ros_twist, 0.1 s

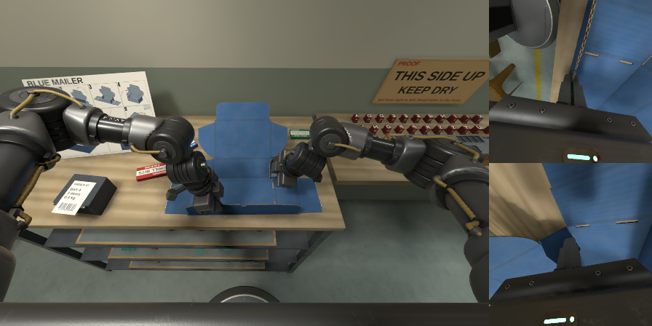R 530 -106 59, 40 25 -88, -92 11 -38, 0. L 407 81 64, 0 -25 -97, 100 0 0, 2. Base. Head 0 52. Camera 124 0 644, 62 0 -79, 0 -100 0

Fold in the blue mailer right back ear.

right_twist: {linear: {x: 0.072, y: 0.112, z: -0.042}, angular: {x: -0.12, y: -0.06, z: -0.04}}
right_gripper: {position: 0.000}
left_twist: {linear: {x: 0.000, y: 0.000, z: 0.000}, angular: {x: 0.00, y: 0.00, z: 0.00}}
left_gripper: {position: 0.000}
cmd_vel: {linear: {x: 0.000, y: 0.000}, angular: {z: 0.00}}
head: {pan: 0.00, tilt: 0.00}
